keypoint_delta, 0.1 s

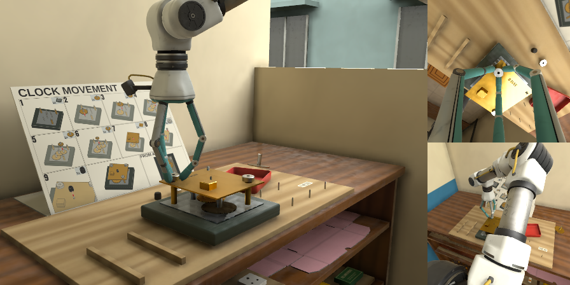R -78 217 768, 0 100 0, 45 0 89, 20, tips 0 -16 199, 14 8 199, -14 8 200. Base. Camera 320, 0 20 98, 100 0 0

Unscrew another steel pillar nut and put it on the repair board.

R500499499515501511484501490t500505499i491494496m510495496 B500500500
